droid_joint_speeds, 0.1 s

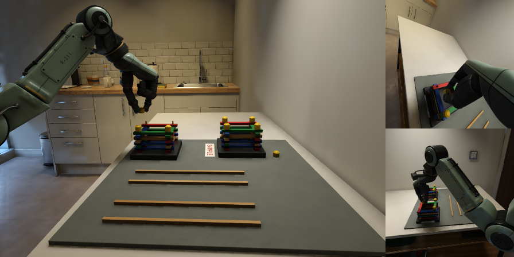R joints -44 15 120 -4 -99 4, 461 376 155, 0 -1 -100, 79 61 -1, 2, tips 20 42 148, 22 73 150, 8 53 76, -14 51 68. Torso joints 690. Base. Camera 605 -366 284, 2 96 -26, 100 -3 -2

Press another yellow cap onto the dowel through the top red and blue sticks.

[-0.08, 0.12, -0.33, 0.00, 0.19, 0.00, 1.00, 0.000, 0.000, 0.000, 0.000, 0.000, 0.000, 0.000, 0.000, 0.000, 0.000, 0.000, 0.000, 0.000, 0.000, 0.000, 0.00]
